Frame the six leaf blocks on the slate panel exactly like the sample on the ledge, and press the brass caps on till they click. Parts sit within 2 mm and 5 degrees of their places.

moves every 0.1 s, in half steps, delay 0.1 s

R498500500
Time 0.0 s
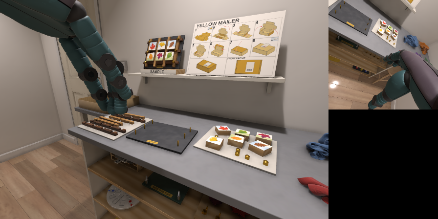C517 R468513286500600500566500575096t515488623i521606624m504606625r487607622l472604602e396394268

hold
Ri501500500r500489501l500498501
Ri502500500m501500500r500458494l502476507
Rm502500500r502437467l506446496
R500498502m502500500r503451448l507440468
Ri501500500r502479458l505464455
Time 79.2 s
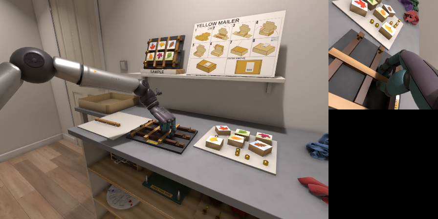C517 R498578404504600504587498450011t515532624i524558626m506559625r490542556l478542551e403502361

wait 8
Rt501508498i499496499m500497499
Rt501500500i500499500m500499500
Rt500498500i500502500m500502500
Rt500496500i500504500m500504500
Rt500495500i500508500m500506500r500499502l500499501
Ri500506499r500499504l500500503
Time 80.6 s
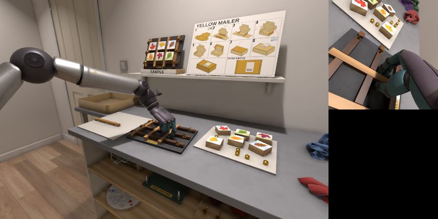C517 R498578404504600504586498450018t515529625i524562626m507562625r490542556l478542551e403502361

Rt500499500l501498505
Rt500501500r500499506l501499503
R500486498i500499500l501498503
R500462498i500499500r500499504l501499503
R487442503500494500500
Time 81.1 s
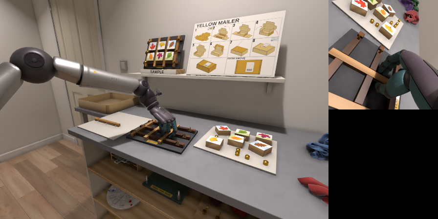C517 R498577404504600504586498450024t515527625i524566625m507566625r490540564l479539557e403502361

R468436514500482500500r500500502l500500502
R445448527500470500500
R429470536500462500500
R422488540498456502500e457454472
R419498542498454502500e463460471
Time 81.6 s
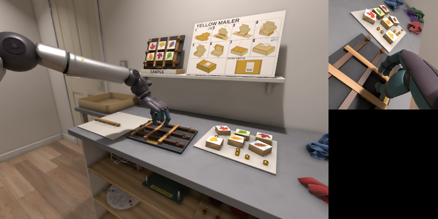C517 R488566409503600504594498467023t515527625i524566625m507566625r490540566l479539559e396494357

R420500540498454502500
R417500541500454500500
R417500541500454500500
R419500542500454502500
R420500540498454502500
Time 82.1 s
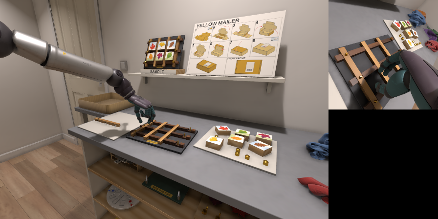C517 R470567419502600504600498503023t515527625i524566625m507566625r490540566l479539559e387485350

R420498540500454500500
R420498540500454500500
R420498540500454500500
R420500540498454502500
R420500540498454502500
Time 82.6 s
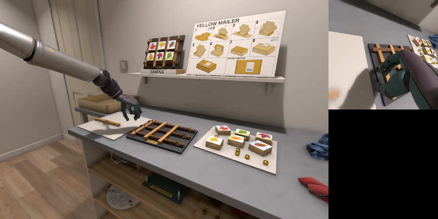C517 R451567428500600503592499539023t515527625i524566625m507566625r490540566l479539559e383481345

R419498542498456500500
R419498542500456500500
R420500540500454500500
R420500540500454500500
R420500540500454500500
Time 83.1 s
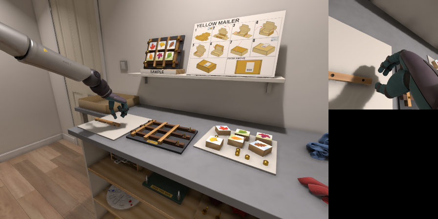C517 R433567438500600501573499569023t515527625i524566625m507566625r490540566l479539559e383479342

R420502540498454500500
R434514533500462500500
R456534521500476500500
R480542508500488500500
R491530502
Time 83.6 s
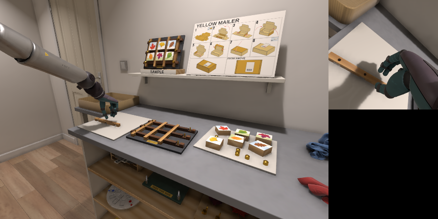C517 R418571446500600500551500586023t515527625i524566625m507566625r490540566l479539559e385480343

hold
hold
hold
R502508498t500498500i500503500m500503500
R502518498
R502526498m500502500
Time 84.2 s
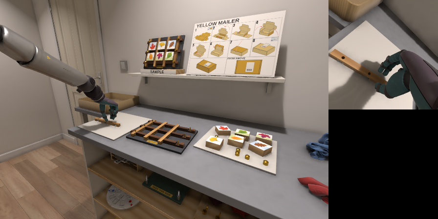C517 R418574446500600500550500587024t515527625i524566625m507567625r490540566l479539559e385481345

R500526498
R500516498
hold
hold
hold
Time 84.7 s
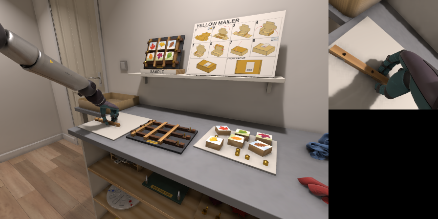C517 R418579446500600500550500587028t515526625i524569625m507569625r490540566l479539559e386482347

Rt500506500i500496500m500495500
hold
Rt500506500i500496500m500495500
Rt500505500i500496500m500495500
Rt500505500i500496500m500495500
Rt500503500i500496500m500494500
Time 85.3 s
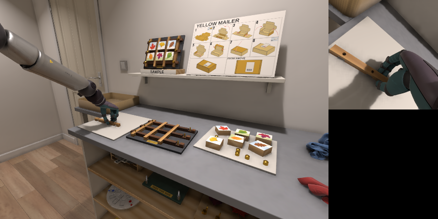C517 R418579446500600500550500587014t515533625i524563625m507562626r490540566l479539559e386482347

Rt500500499i500495500m500500499
Rt500506498i500499499m499498498
Rt501513497i499498499m499496498r500501498l500500498
Rt501518495i499496498m499493498r500500497l501500497
R500484498i499494498m500492497
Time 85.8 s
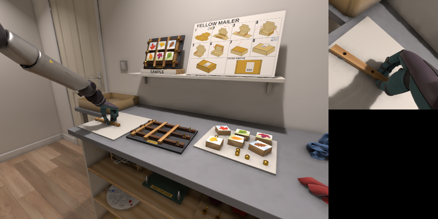C517 R418579446500600500550500587012t515534625i524561625m506561625r490541565l479539558e386482347

R500462498t501515495i499493498r500500497l501501497
R510434492500504502500m500491496r500500497
R526412483500512502500r500500497l500500498
R550420470500524502500r500500497l500500498
R573450459502534500500
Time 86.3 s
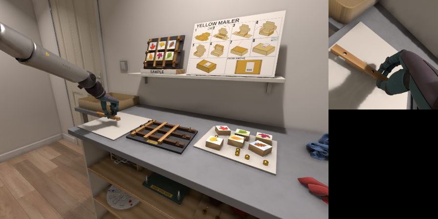C517 R421567445500600500553500585011t515535625i524561625m507561625r491540561l479540554e385480343

R591482448502542500500r499501497l500501498
R598496444500546500500e505500497
R600498444500546500500
R598498444500546500500r500501499l500501499
R598498444500546500500
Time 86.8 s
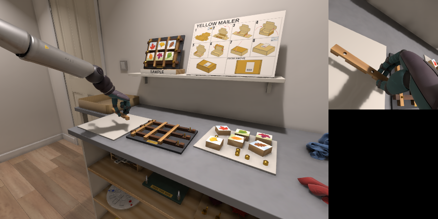C517 R441563434499600501578500562011t515535625i524561625m507561625r490541557l479541552e385478340

R598498444500546500500
R598496444500546500500m499492497r500501499
R598496444500546500500
R598498444500546500500
R598498444500546498500
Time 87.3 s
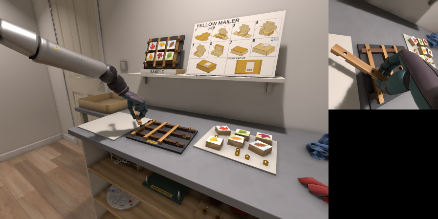C517 R464563422499600501595501531011t515535625i524561625m506561626r490542556l478541551e388481343

R598498444500546498500
R598498446500546498500
R598498444500546500500
R598498446500546500500
R598498444500546500500
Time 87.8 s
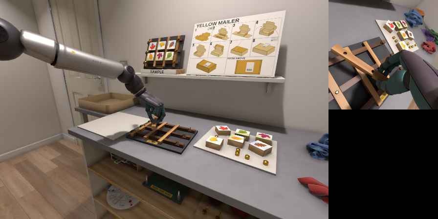C517 R486563410500600501600501494011t515535625i524561625m506561626r490542556l478541551e395487348

R598498446500546498500
R598500444500546498500
R596500443500544498500
R582512452502538500500
R556532467502526500500
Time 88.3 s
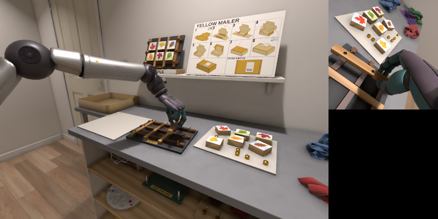C517 R509563397501600501592500460011t515535625i524561625m506561626r490542556l478541551e408499354

R529538482500514500500
R510524492
hold
hold
hold
R498512502498498498500
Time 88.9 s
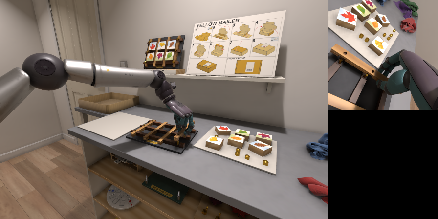C517 R514569394501600501588500452011t515535625i524561625m506561626r490542556l478541551e415507355

R495522503497496497500
R495530505
R497526503
R498522500500498500500
R498516498
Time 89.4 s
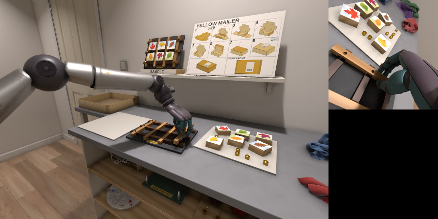C517 R514573395502600500588498453011t515535625i524561625m506561626r490542556l478541551e414508357

hold
hold
R500500498
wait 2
R498504498
R498508498
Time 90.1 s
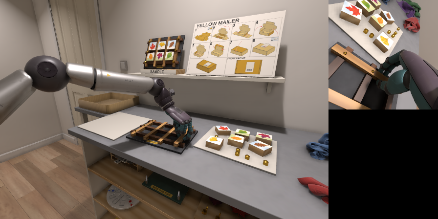C517 R514576395502600500589498454011t515535625i524561625m506561626r490542556l478541551e414508357

R500512500
R500512500
hold
R498504498
hold
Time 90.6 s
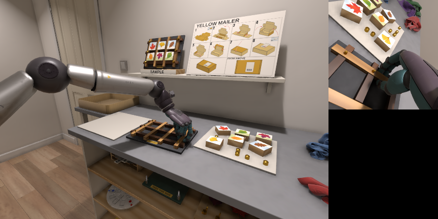C517 R514578395502600500589498454011t515535625i524561625m506561626r490542556l478541551e414509358

Rt500514495i499492497r500501499
hold
Rt500511497i499494498m500494498
Rt500504499i500498500m500498499r500499500
Rt500499500i500502500m500501500
Rt500497500i500504500m500504500
Rt500495500i500505500m500505500
Rt500494500i500505500m500505500r500498503l500500503
Rt500494500i500501500m500502500r500499506l500499503
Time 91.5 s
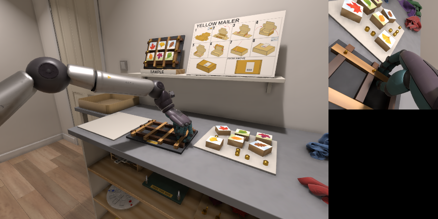C517 R514578395502600500589498454018t515532625i524565625m506564626r490542556l478541551e414509358

Rr500499505l501498506
R500496498t501497499
R500482498r500500502l500500503
R497464497t500501500m500499500r500500502l500500502
R488440491r500500502
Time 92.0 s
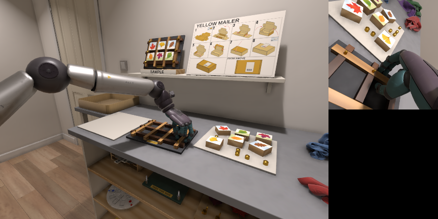C517 R514578395502600500589498454026t515526624i524566625m506567626r490540562l479540558e414509357

R477426485r500500502
R457430472t500501500r500500502l500500501
R441444461e448426468
R441462462e450434469
R453474469
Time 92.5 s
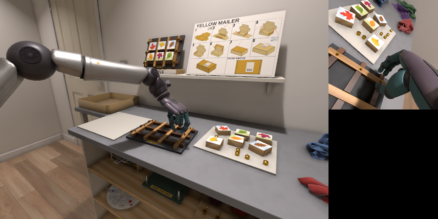C517 R507564391502600500589498454024t515527624i524566625m506566626r490540565l479539559e407498353

R473486482
R488494491
hold
hold
hold
B501498500
